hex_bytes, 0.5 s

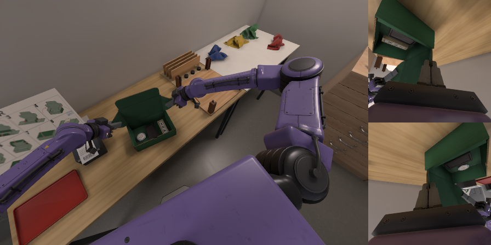R -85 553 472, -71 69 14, -11 8 -99, 6. L -326 550 340, 28 69 66, -89 -7 45, 6. Base. Camera 695, 0 84 54, 100 0 0

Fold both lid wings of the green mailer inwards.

8238AE8069EF773994FFF81776F8135E5786686FF0800800800
